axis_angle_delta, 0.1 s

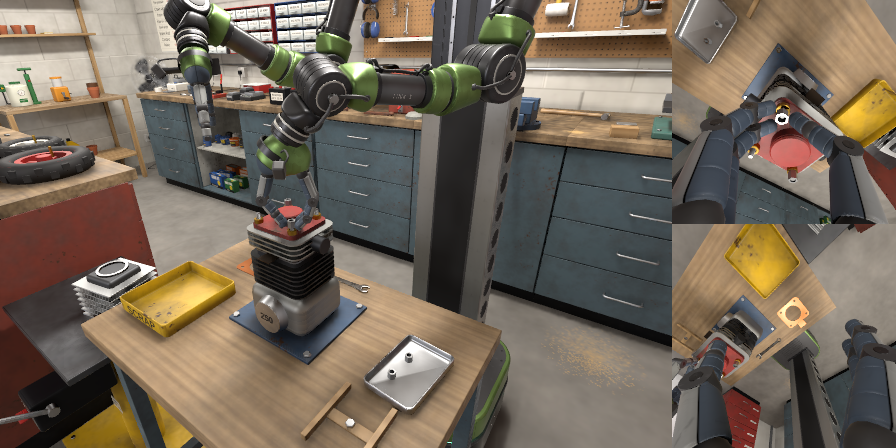R 535 -335 385, 0 0 -100, -59 -81 0, 126, tips 0 -75 146, 12 74 147, -12 74 147. L 586 -58 257, 1 2 -100, 56 -83 -1, 13, tips 0 14 145, 12 -17 146, -12 -14 146. Base. Camera 1027 395 549, -70 -56 -44, -61 79 -4

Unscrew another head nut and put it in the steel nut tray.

right position: 0.0 0.0 0.0; index: 0.0 0.0 0.0; middle: 0.0 0.0 0.0
left position: -0.1 -0.2 0.1; rotation: -0.01 -0.02 -1.00 34.0; gripper: 1.9; thumb: 0.0 0.4 0.0; index: 0.0 0.0 0.1; middle: 0.0 -0.3 0.0
base: 0.0 0.0 0.0
